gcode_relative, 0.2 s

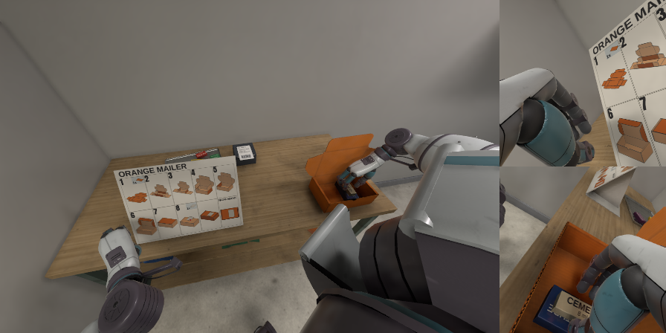R 175 -733 911, -1 0 -100, 59 81 -1, 40, tips 21 28 153, 30 88 154, 5 88 154. L 535 92 982, 61 6 -79, -79 -7 -61, 13, tips 21 -42 153, 30 -75 154, 6 -75 154. Base. Head -42 45. Camera 124 -55 1523, 53 -47 -71, -67 -74 0

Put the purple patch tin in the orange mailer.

T1 G91 G1 X5.1 Y15.3 Z32.4 A0.0 B0.0 C0.2 S56.8
T1 M100 (thumb) 0.5 -7.4 0.0
T1 M100 (index) 0.0 7.4 0.0
T1 M100 (middle) 0.0 7.4 0.0
